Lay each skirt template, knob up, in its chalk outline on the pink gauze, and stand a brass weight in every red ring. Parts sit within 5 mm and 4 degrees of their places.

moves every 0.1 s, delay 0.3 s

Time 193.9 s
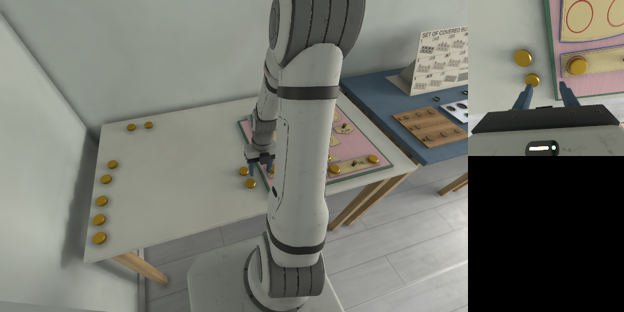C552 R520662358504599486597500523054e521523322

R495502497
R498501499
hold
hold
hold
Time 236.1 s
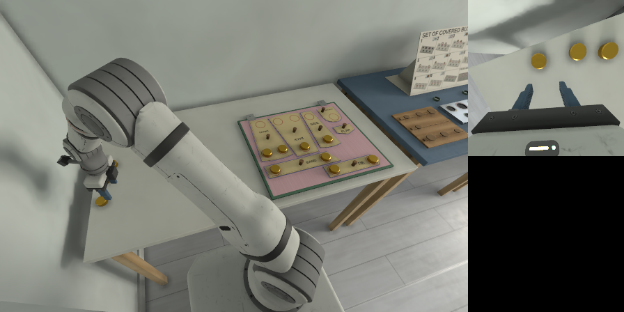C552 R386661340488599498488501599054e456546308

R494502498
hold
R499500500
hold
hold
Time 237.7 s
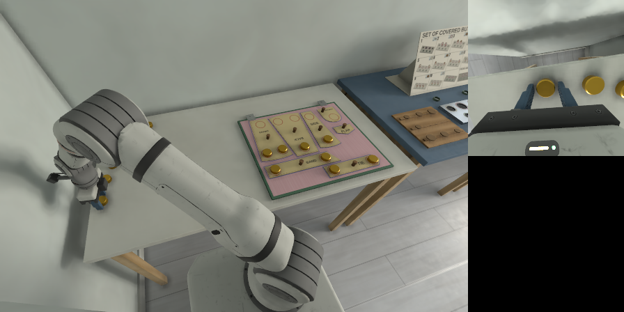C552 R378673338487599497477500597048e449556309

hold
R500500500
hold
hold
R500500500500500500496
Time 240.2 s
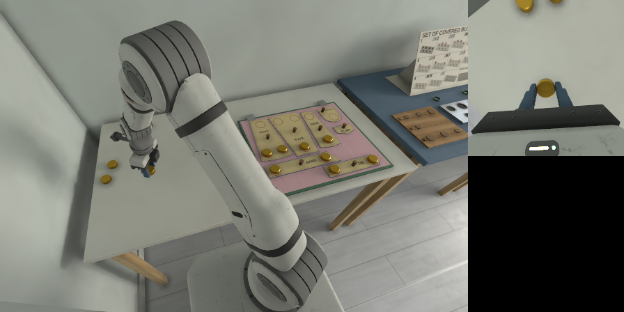C552 R425660364486599502520501598037e479534320

R552499529500513500500
R552499530500513500500
R552500529500513499500
R551500529500513499500
R551500529500513499500
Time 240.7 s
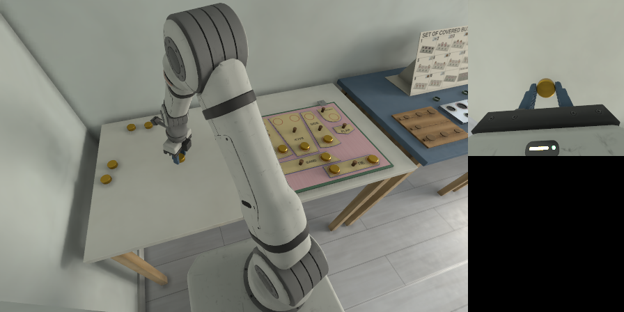C552 R451660379487599506541500591037e493532326

R551499530500513500500
R551499530500514500500
R552500529501514499500
R552500529501513499500
R551499529500513500500
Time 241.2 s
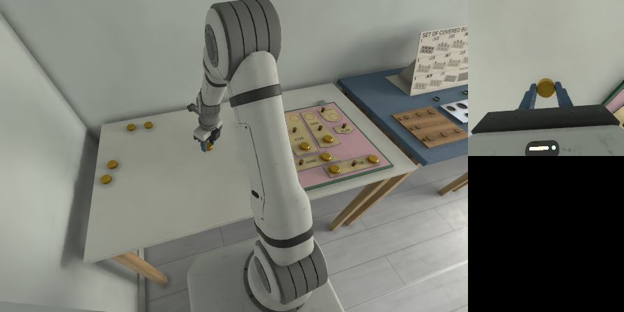C552 R475660392488599508559501581037e503532332

R551499529500513500500
R551500529500513499500
R551499530501513499500
R551499530500513500500
R552499529500513500500
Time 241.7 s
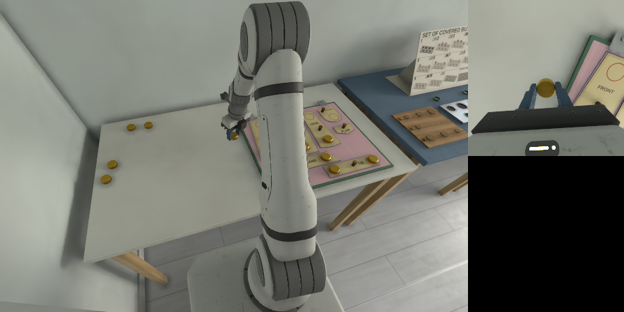C552 R503660408491599510578501563037e518536340

R552500529500514500500
R551500529501514499500
R551500529501513499500
R551500529500513500500
R552499529500513500500
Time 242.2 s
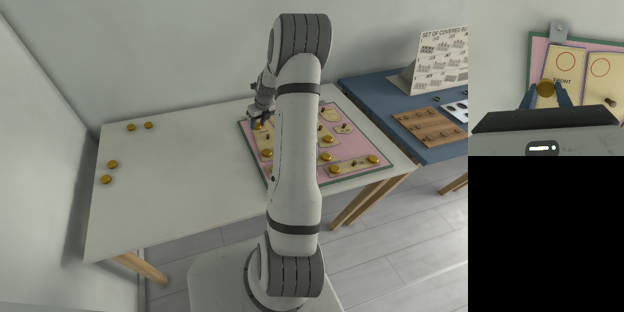C552 R529660423493599512590501543037e530543347

R552500529500513500500
R550500528501513499500
R546502526501512499500
R540503523501511499500
R531506518500508500500
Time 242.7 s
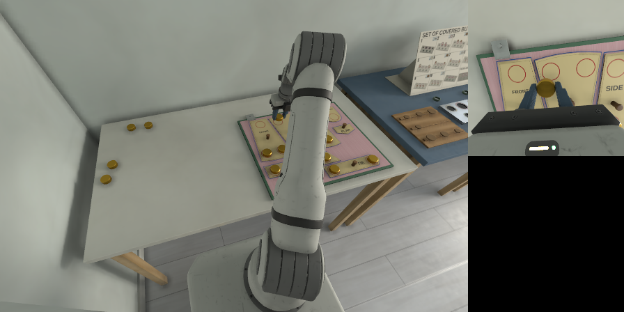C552 R555660438496599513598501521037e543555355

R522508512500506500500
R512510507
R506510504
R503508501501501500500
R501505500
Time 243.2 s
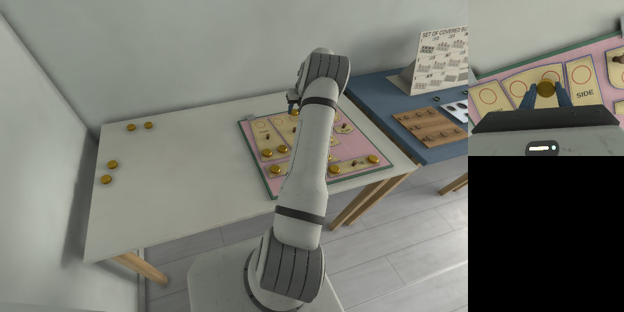C552 R572663447499599513600500506037e550566359

hold
hold
hold
R500502499
R501506498
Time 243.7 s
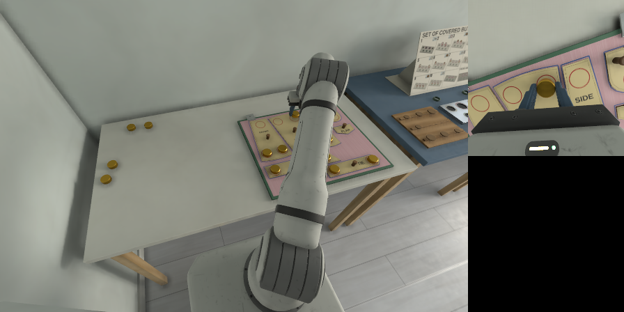C552 R573666448499599514600500505037e550568360

R501508498
R501508499
R500505500
R500504500500500500513
R500502500
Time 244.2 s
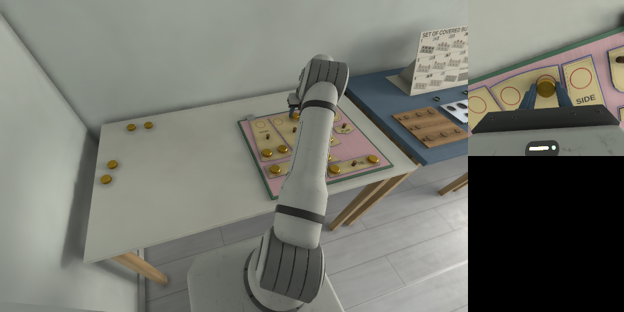C552 R573669448499599514600500505037e550569361

hold
hold
hold
hold
R500493500
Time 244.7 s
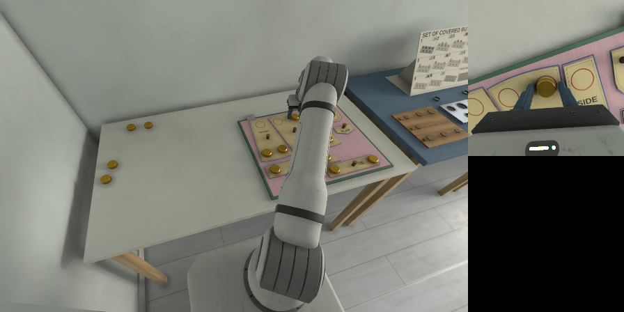C552 R573670448499599514600500505050e551570361

R500487500
R497480500
R493480499501499500504
R483482499501498500500
R473487497502497500500
R460493497502496500500
R451497496503495500500
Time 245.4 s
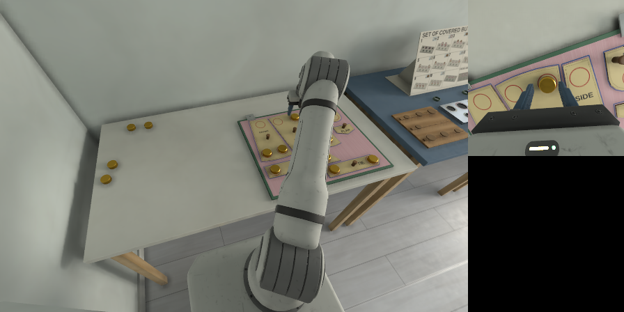C552 R571663447499599515600500506053e549564359

R445500496504495500500
R443499496504494501500
R442499495504494501500
R441499495504494501500
R441500495504494501500
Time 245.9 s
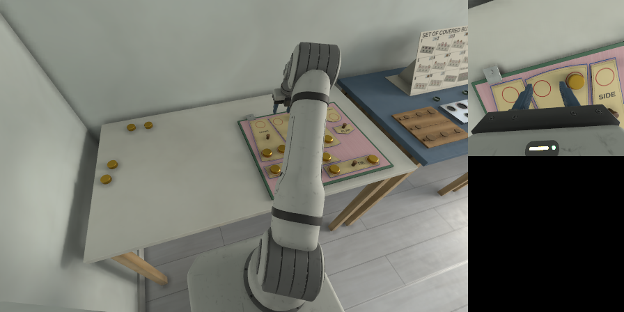C552 R549660446498598520599499513054e536555356

R441500496503494501500
R442500496503494501500
R441499496504494502500
R441499495504494502500
R441500495504494502500
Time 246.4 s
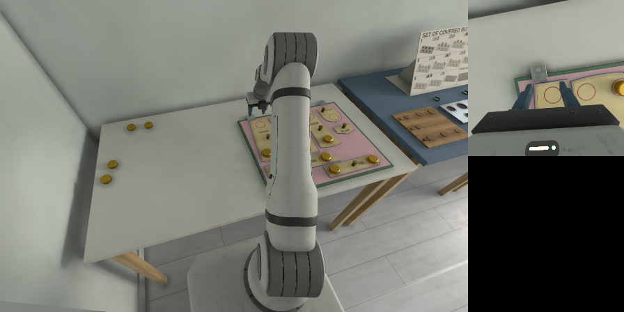C552 R519660444494596526597500524054e522551353

R441500495504494501500
R442500496504494501500
R442500495504494502500
R442500496503494502500
R441500495503494502500
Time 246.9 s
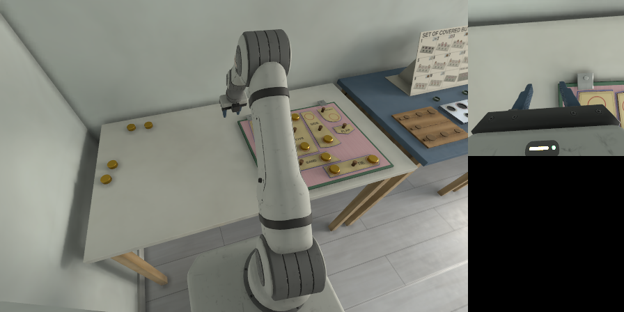C552 R489660442489594532594500534054e508550351

R441499496504494502500
R441500495504493502500
R441499495504493502500
R441500495504494502500
R441500496504494503500
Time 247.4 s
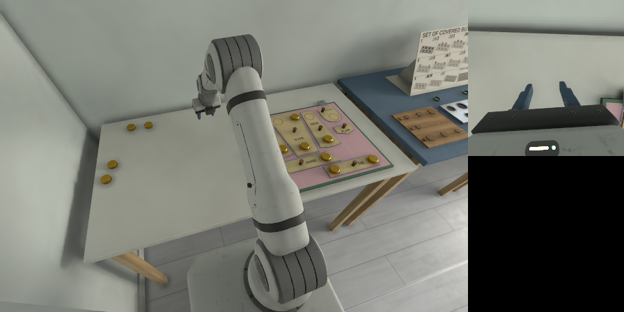C552 R460660440483592536590500543054e495552349

R442500495503494503500
R442500495503494502500
R441500495503494502500
R441500495504494503500
R441500496504494503500
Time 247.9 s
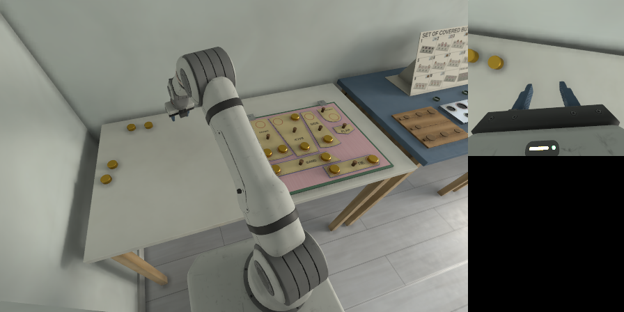C552 R430660437476589539585500553054e481559347

R441499496504494503500
R441500495503494503500
R443500495503494503500
R449501496503494503500
R456502496503495502500
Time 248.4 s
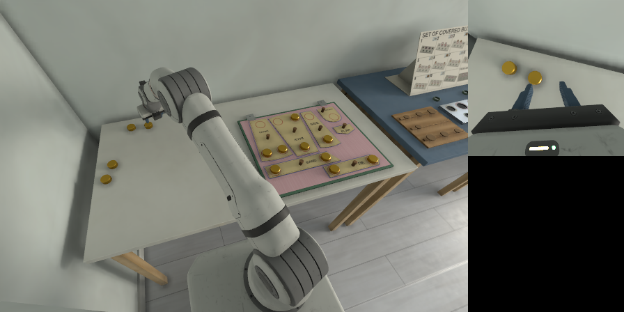C552 R400660435468585541579500561054e468571345

R468504497502496502500
R478503498
R488502499
R494501500
R497500500
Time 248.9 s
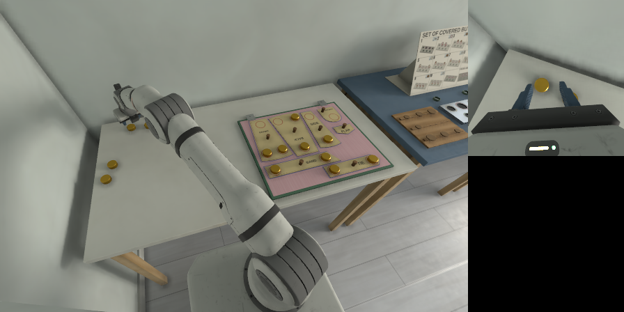C552 R378661434462582542573500568054e459585344

hold
hold
hold
R501508500
R501517501
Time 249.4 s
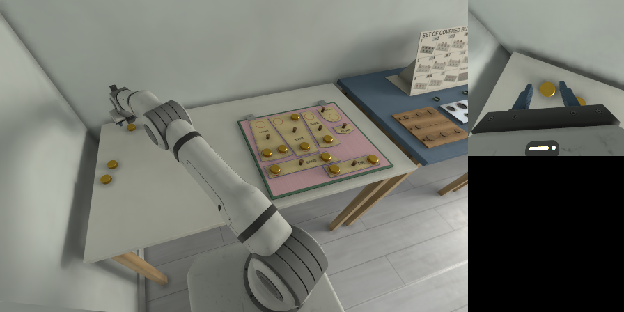C552 R376662433461582542573500568054e458587344

R501523501500499500500
R501520501500499501494
R501515500
R501509500
hold
hold
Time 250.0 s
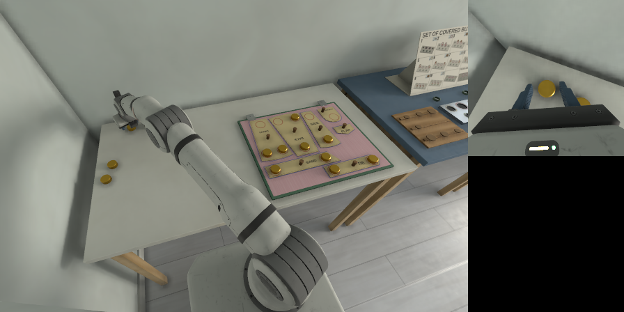C552 R376670434460582541573500569049e458592345

hold
R500500500500500500485
hold
hold
R500500499
hold
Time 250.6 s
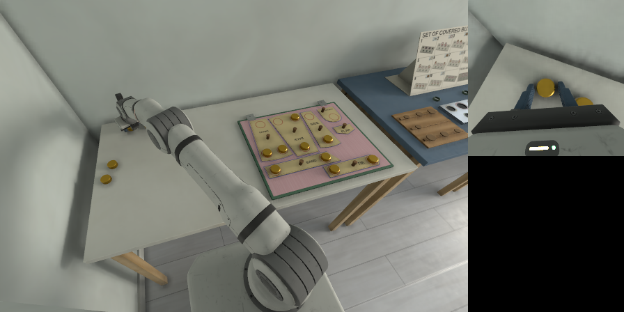C552 R376672434460582541573501569047e458593346

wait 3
R500494500
R500488500
R502478501
R507472501
R517472501
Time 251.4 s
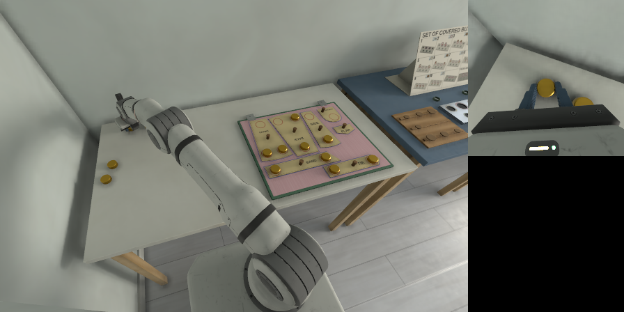C552 R376671434460582541573501569037e458591345

R528478502
R541485504500499500500
R550491505
R557495505500499499500
R559498504500499499500
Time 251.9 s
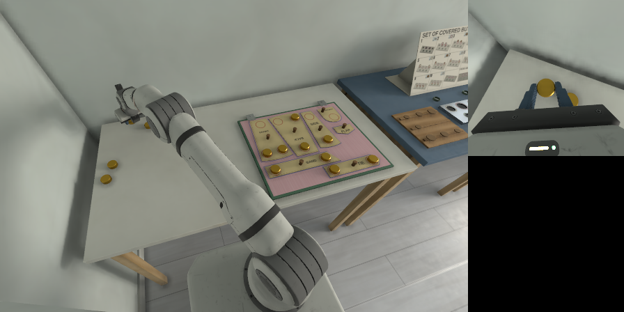C552 R384660434460582541573501569037e464576345

R560499505500498500500
R561499505
R561499505500499500500
R560499505500499499500
R560499505500498499500
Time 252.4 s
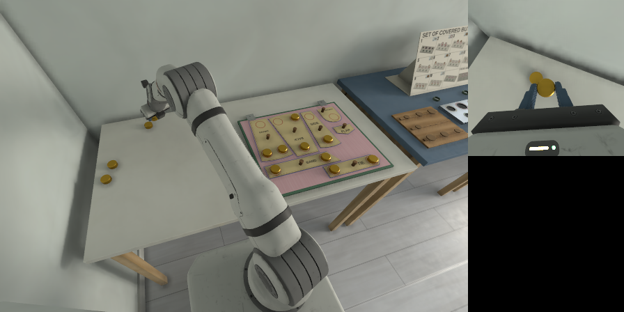C552 R413658437459582540571500571037e480560347

R561499504
R561500504500499500500
R560499505500499500500
R560500505500498500500
R560499505
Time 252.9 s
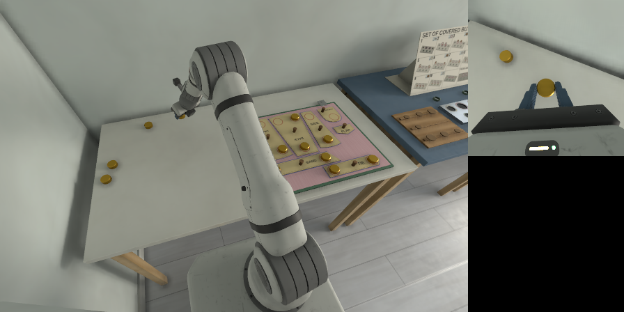C552 R443658439459582540569500572037e496552349

R560499504500499500500
R560499505500499500500
R560500504500498500500
R561500505
R560499505500499500500
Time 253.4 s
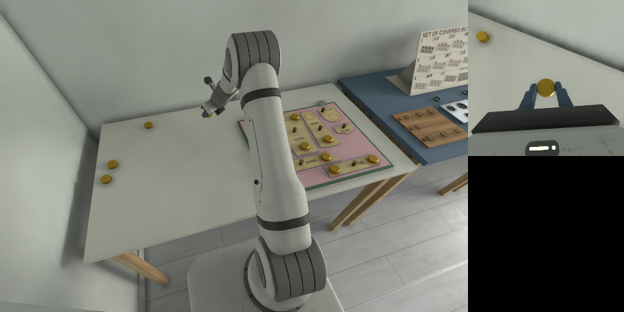C552 R474658441457582539567500574037e512549351

R560499505500499500500
R560499505500498499500
R560500504
R560500504500499500500
R560500504500499500500
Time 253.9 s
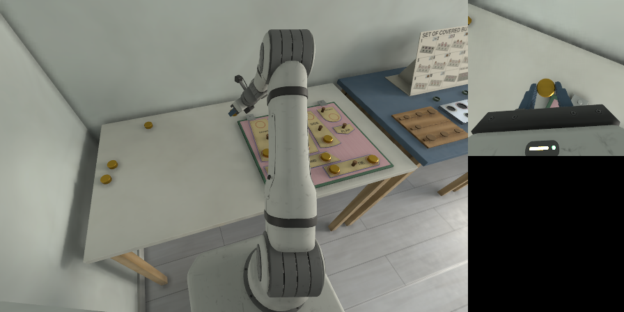C552 R504658444456582538565500576037e529550353

R560499505500499500500
R560499505500499500500
R560500505500499500500
R560500505501498500500
R560500505
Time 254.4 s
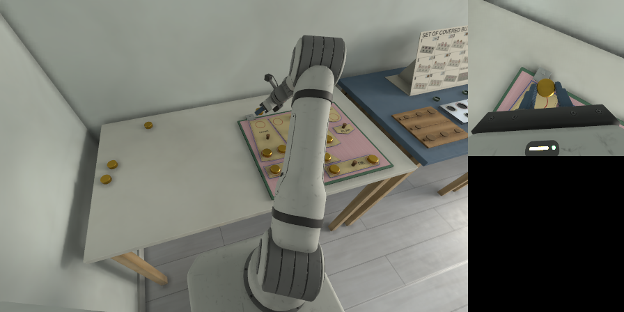C552 R534658446456582536564500577037e545555354

R560499504500499500500
R560499504500499500500
R559500505
R554502504500499500500
R547504504500499500500
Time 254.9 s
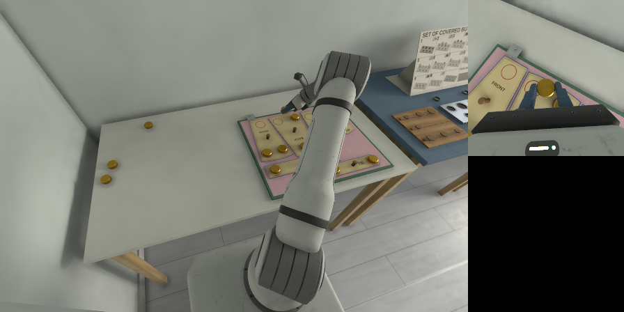C552 R565658449455582535562500579037e561565355

R535507503
R525509502
R515511501
R508511500
R503509500
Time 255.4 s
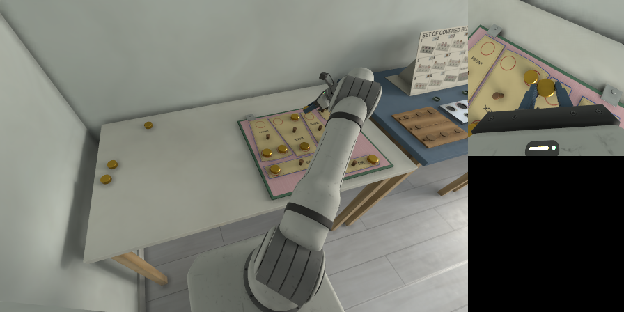C552 R588661450454582534560501580037e573580356

R501504500
R500501500
hold
hold
R501503500
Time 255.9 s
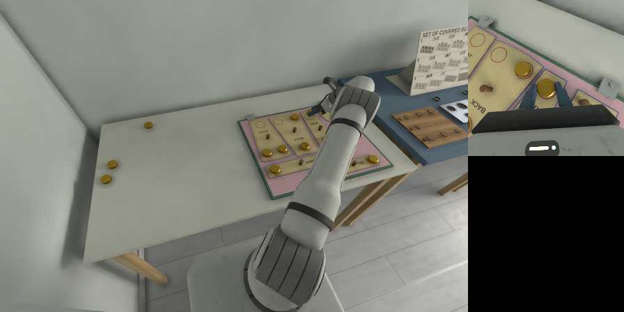C552 R591665451454582534560500580037e574584356

R502507500
R502510499
R501508499
R500506499
R500505500500500500513
hold
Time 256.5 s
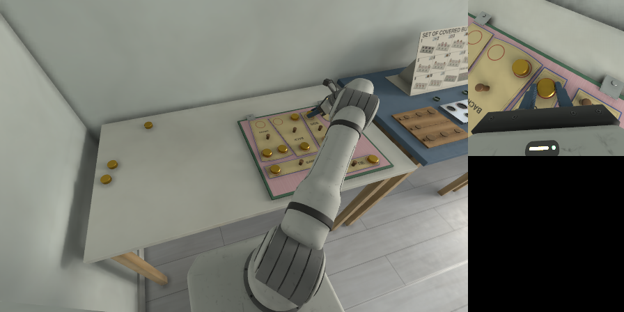C552 R592668451454582534560500580037e575586357

hold
hold
hold
hold
R500495500
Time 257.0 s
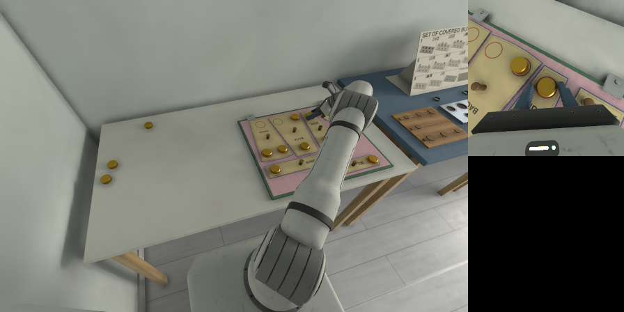C552 R592669451454582534560500580050e575587357

R499488500
R497481499
R493480497500499500504
R485483494500498499500
R475488490499497498500
R463493485498497498500
R454497481498496498500
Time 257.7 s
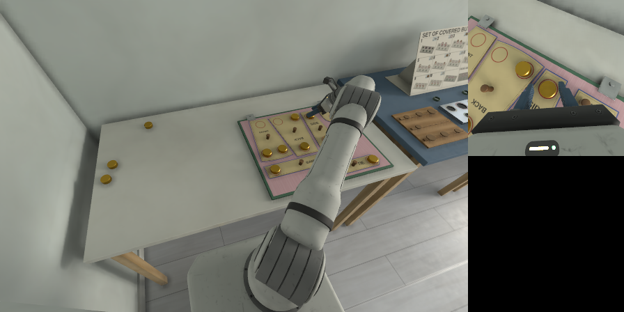C552 R590663450454582534560500580050e573580356

R448499478498495498500
R446499478498495497500
R445499477498495497500
R445499477498495497500
R445499477498494497500
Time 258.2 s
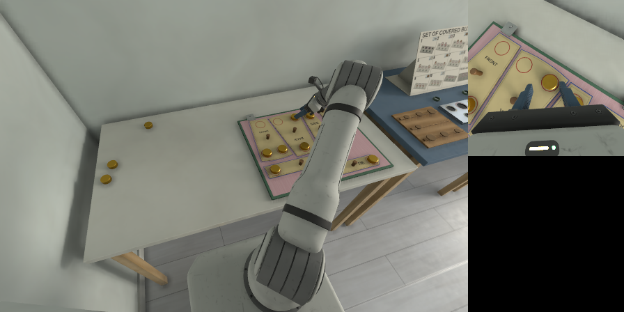C552 R569660441455585529554500584054e561561353

R445499477498494497500
R445499477498495497500
R445499477498495497500
R445499477498495497500
R445500477498494497500
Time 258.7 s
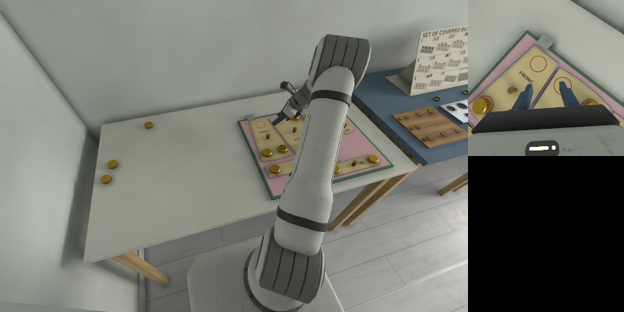C552 R541660430458588523547499588054e545548349

R445500477498494497500
R445499477498495497500
R445499477499495497500
R445499477499495497500
R445500477499495497500
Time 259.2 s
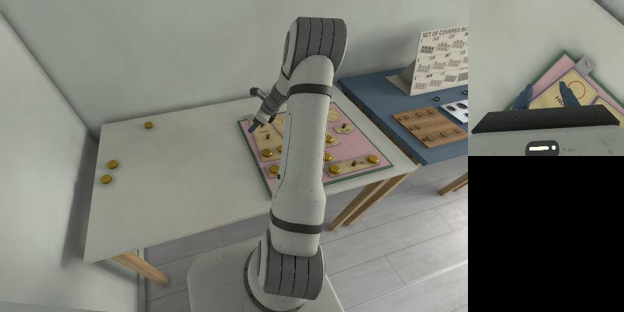C552 R513660418461591516538500592054e529540345

R445500477498495497500
R445499477498494497500
R445499477499494498500
R445499477499495497500
R444500477499495497500
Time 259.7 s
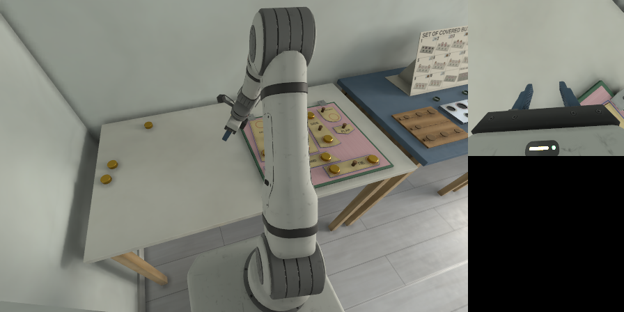C552 R485661407465593511530500595054e513537340

R444500478499495497500
R445500477499495497500
R445500477499495497500
R445500477499495497500
R445500477499495497500
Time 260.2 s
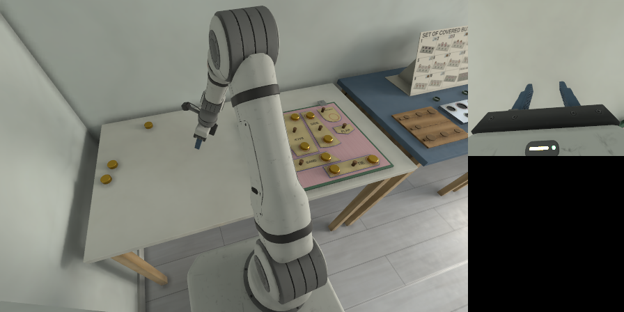C552 R457660396470595507522500598054e497536335

R445499477500495497500
R445499477500494497500
R445500477499494497500
R445500477499495498500
R445500476500495498500
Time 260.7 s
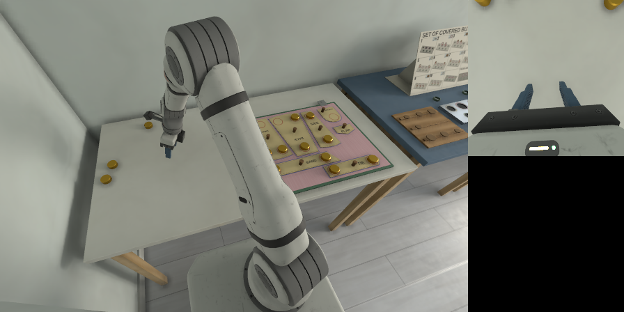C552 R430660384475597504513500599054e481539329

R445500477500495497500
R445500477500495497500
R445501477500495497500
R446500477500495497500
R451502480500495497500
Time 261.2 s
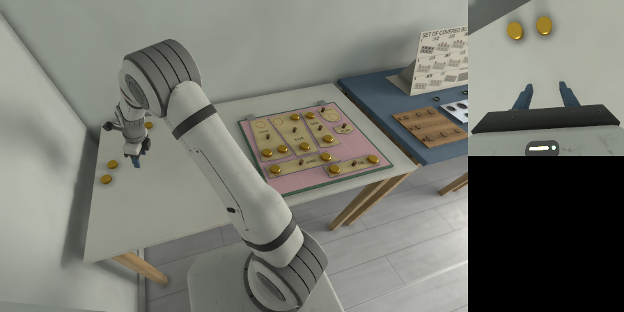C551 R402660373480598501504500600054e465547324

R459504483500496498500
R470505487500497499500
R479505491500498500500
R488504495500499500500
R494502498
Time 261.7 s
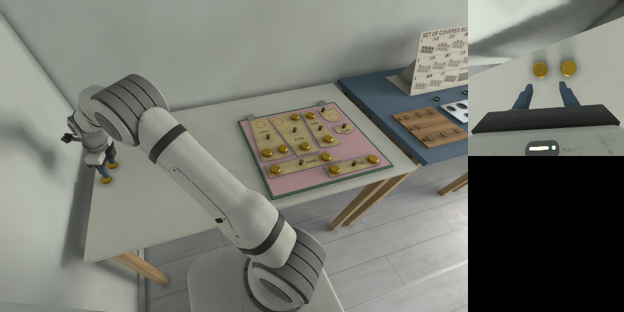C552 R378661363486599499496500600054e452559319

hold
hold
hold
R500509500
R500519499
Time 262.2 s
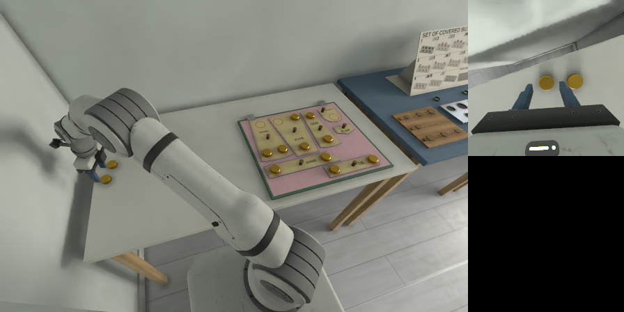C552 R373663361486599499495500600054e450561319

R500525499
R499522499500500500494
R499515499
R500509500
R501504500
hold
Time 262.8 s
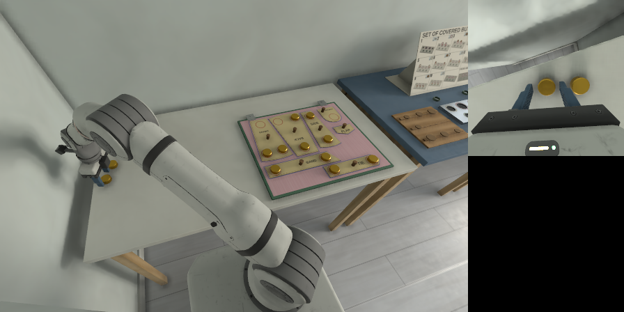C552 R372672361486599499495500600050e448567320

hold
R499499500500500500486
R500500500
hold
hold
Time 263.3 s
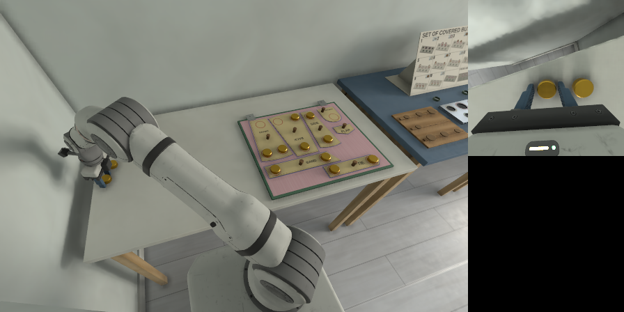C552 R373673360486599499495500600044e448567320

R500501500
R500501500500500500496
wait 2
R500495500
R500488500
R502478501
R506472503500501500500
R515473508500504500500
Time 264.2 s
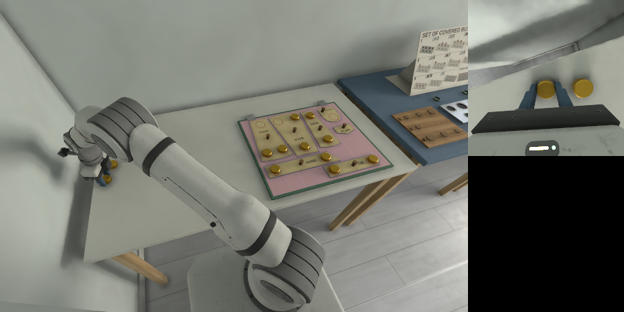C552 R373673360486599499495500600037e448566320

R525478512500507500500
R536485518500509500500
R544490521500511500500
R550495524500512499500
R552498525500513499500
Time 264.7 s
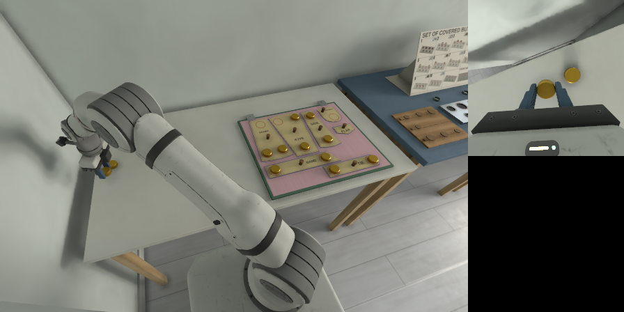C552 R380661364485599500501500600037e456555320

R552499526500513500500
R553499526500514500500
R553499525500514499500
R553499525500514499500
R553500525500513500500
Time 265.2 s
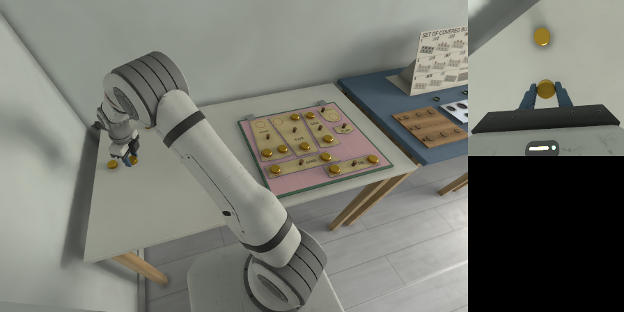C552 R405660376486599503523500597037e469546325

R553499526500513500500
R553499525500513499500
R553499525500514499500
R553499525500514500500
R553499526500513500500
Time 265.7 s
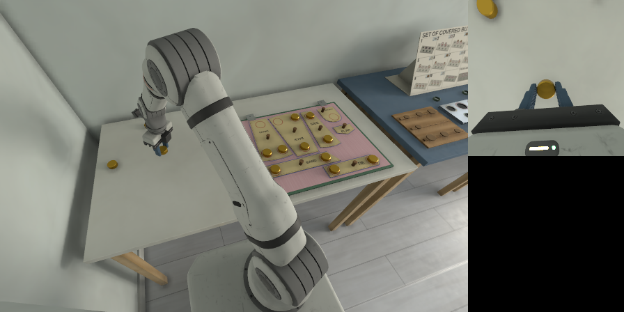C552 R432660389487599506545500589037e482541331

R553499526500513499500
R553499525500513499500
R553499525500514500500
R553499526501514500500
R553500526501513500500
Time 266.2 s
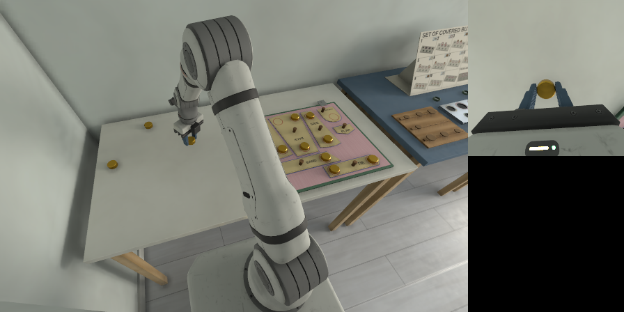C552 R459660402489599509565500576037e495539337

R553500525500513499500
R553499525500513499500
R553499525500514499500
R552499526500514500500
R552500525500513500500
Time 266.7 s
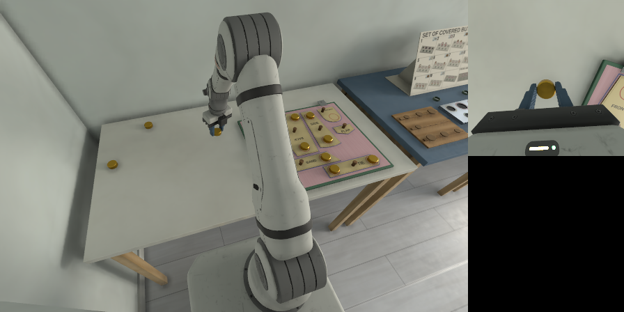C552 R485660415492599511581500559037e508540343

R553500525500513500500
R552500525501513500500
R548501523501512500500
R541503520500511499500
R532506515500508499500
